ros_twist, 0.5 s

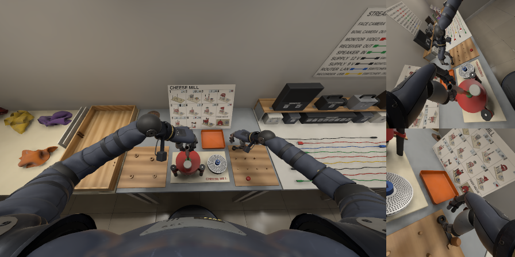R 515 -257 918, 1 1 -100, 81 59 1, 36, tips 15 21 124, 23 72 126, 6 72 125, -10 40 66, -21 39 60. L 389 26 1104, 2 -2 -100, -26 97 -3, 12, tips 14 -33 124, 23 -59 125, 5 -61 125, -10 -43 56, -22 -42 51. Base. Head 0 54. Camera 123 0 1626, 58 0 -81, 0 -100 0

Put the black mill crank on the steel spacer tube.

right_twist: {linear: {x: -0.004, y: -0.002, z: -0.071}, angular: {x: 0.00, y: 0.00, z: -0.02}}
right_gripper: {position: 0.025}
right_thumb: {thumb_x: 0.000, thumb_y: 0.010, thumb_z: 0.000}
right_index: {index_x: 0.000, index_y: -0.011, index_z: 0.000}
right_middle: {middle_x: 0.000, middle_y: -0.012, middle_z: 0.000}
right_ring: {ring_x: 0.000, ring_y: 0.000, ring_z: 0.000}
right_little: {little_x: 0.000, little_y: 0.000, little_z: 0.000}
left_twist: {linear: {x: 0.001, y: 0.000, z: -0.110}, angular: {x: 0.00, y: 0.00, z: 0.00}}
left_gripper: {position: 0.000}
left_thumb: {thumb_x: 0.000, thumb_y: 0.009, thumb_z: 0.004}
left_index: {index_x: 0.001, index_y: -0.003, index_z: 0.002}
left_middle: {middle_x: 0.000, middle_y: -0.006, middle_z: 0.003}
left_ring: {ring_x: 0.000, ring_y: 0.000, ring_z: 0.000}
left_little: {little_x: 0.000, little_y: 0.000, little_z: 0.000}
cmd_vel: {linear: {x: 0.000, y: 0.000}, angular: {z: 0.000}}
head: {pan: 0.00, tilt: 0.00}
